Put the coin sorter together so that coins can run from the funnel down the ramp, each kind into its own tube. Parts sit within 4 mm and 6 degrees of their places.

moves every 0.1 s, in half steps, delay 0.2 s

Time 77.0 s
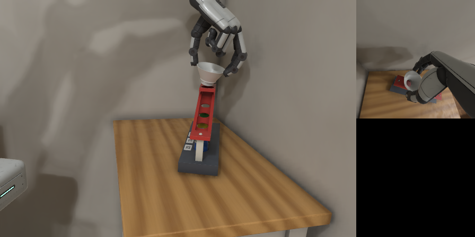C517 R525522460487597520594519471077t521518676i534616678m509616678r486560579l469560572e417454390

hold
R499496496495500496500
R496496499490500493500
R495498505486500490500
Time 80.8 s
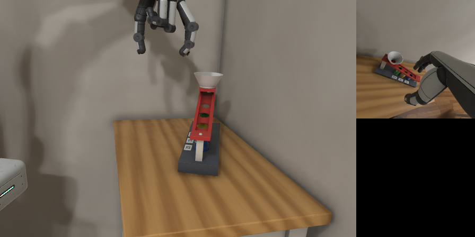C517 R488510442503600498595497469096t521508676i534625678m509625678r486557593l470555585e386441369

R485494487
R493498494
hold
hold
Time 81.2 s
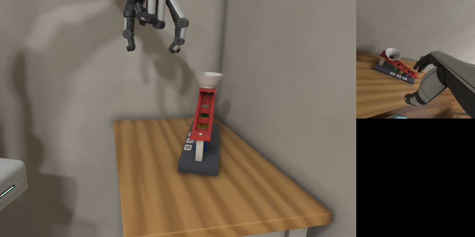C517 R485508439502600498595497469096t521508676i534625678m509625678r486557593l470555585e383441367

R499498498
hold
hold
hold
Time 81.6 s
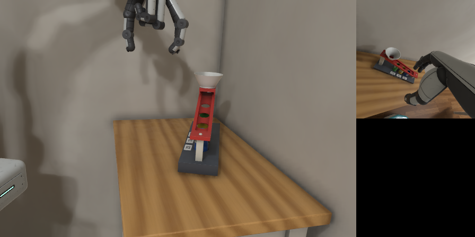C517 R485509439502600498595497469096t521508676i534625678m509625678r486557593l470555585e384441367

hold
hold
hold
hold
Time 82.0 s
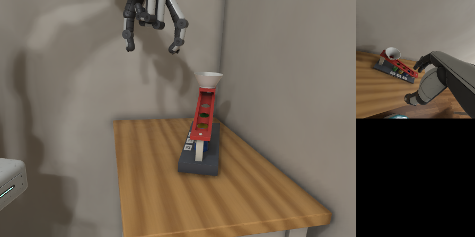C517 R485509439502600498595497469096t521508676i534625678m509625678r486557593l470555585e384441367

done
